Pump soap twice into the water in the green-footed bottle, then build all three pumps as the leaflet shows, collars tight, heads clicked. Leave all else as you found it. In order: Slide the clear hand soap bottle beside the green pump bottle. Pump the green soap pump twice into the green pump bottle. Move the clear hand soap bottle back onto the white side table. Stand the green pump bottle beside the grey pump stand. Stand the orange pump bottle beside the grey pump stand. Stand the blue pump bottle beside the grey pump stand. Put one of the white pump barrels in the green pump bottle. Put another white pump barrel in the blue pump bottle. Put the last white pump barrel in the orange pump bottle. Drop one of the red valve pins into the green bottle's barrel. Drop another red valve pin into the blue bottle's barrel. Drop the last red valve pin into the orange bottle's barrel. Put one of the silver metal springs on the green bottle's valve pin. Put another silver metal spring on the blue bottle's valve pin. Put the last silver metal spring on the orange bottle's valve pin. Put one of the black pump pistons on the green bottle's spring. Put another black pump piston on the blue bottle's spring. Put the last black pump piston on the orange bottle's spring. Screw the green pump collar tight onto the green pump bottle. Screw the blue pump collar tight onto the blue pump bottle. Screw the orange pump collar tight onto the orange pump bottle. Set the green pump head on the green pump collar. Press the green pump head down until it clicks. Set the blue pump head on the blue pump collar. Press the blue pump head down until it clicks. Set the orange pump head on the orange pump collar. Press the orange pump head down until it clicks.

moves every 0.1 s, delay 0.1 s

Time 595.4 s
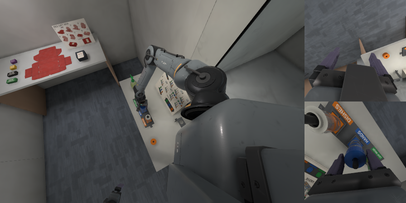C566 R474738343500600500400500510067e502600362 L448693186500600500518500598094e535650165 E420566

R500500500500500500493
hold
hold
hold
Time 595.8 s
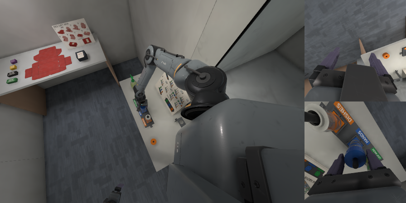C566 R474738343500600500400500509060e502600362 L448693186500600500518500598094e535650165 E420566

R500500500500500500493
hold
R500500500500500500493
hold
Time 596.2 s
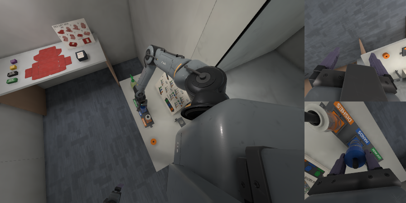C566 R474738343500600500400500509056e502600362 L448693186500600500518500598094e535650165 E420566

R500500500500504500493
R501500500500522500504
R501500500500541500500
R501501500499549500500
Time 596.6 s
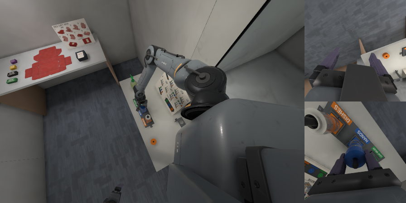C566 R474738343500600500403500524056e503601362 L448693186500600500518500598094e535650165 E420566

R501501500499550500500
R501501500500550500500
R500501499500550500500
R500501499500550500500
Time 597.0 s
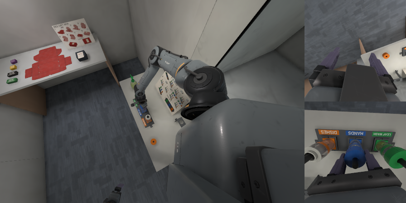C566 R474738343500600500446500584056e509604363 L448693186500600500518500598094e535650165 E420566

R501501499500551500500
R501501499500551500500
R501501500500550500500e506505499
R500501500500550500500
